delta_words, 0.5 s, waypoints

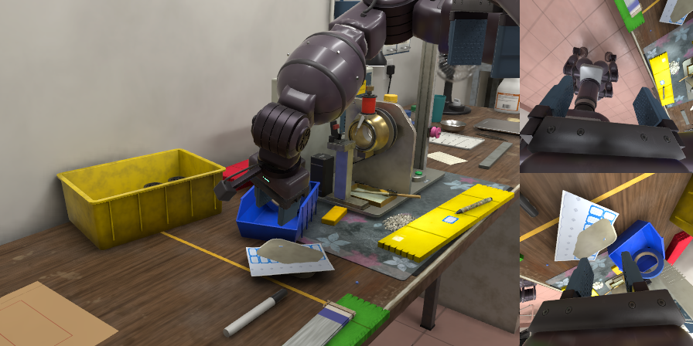R 27 343 790, -2 90 43, -67 -33 66, 45. L 248 65 548, 0 100 0, -6 0 100, 94. Camera 468, 0 34 94, 100 0 0

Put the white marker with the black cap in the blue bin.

R left 19 down 49 near 117 tipnear 26 ccw 6 tipright 3 L right 0
